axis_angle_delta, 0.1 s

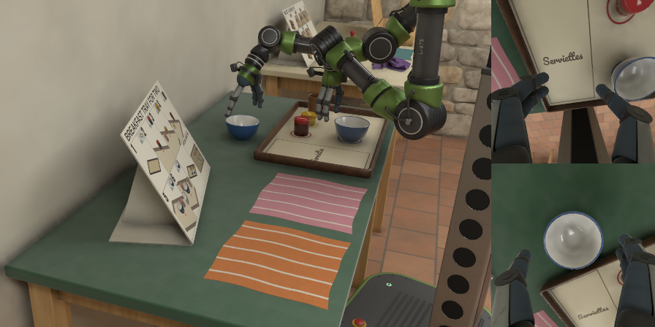R 646 135 107, 17 -2 -99, -12 -99 0, 126, tips 0 -75 145, 12 74 146, -12 74 146. L 354 93 146, 0 0 -100, 0 -100 0, 71, tips 0 44 145, 12 -44 147, -12 -45 147. Base. Camera -333 1601 696, 50 -76 -41, -83 -56 4

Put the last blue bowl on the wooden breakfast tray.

right position: 0.1 0.1 0.0; rotation: 0.87 -0.48 0.05 0.4; thumb: 0.0 0.0 0.0; index: 0.0 0.0 0.0; middle: 0.0 0.0 0.0
left position: 0.0 0.0 0.0; rotation: 0.97 -0.21 -0.14 0.1; gripper: 5.1; thumb: 0.0 -1.0 0.0; index: 0.0 1.1 0.0; middle: 0.0 1.2 0.0
base: 0.0 0.0 0.0
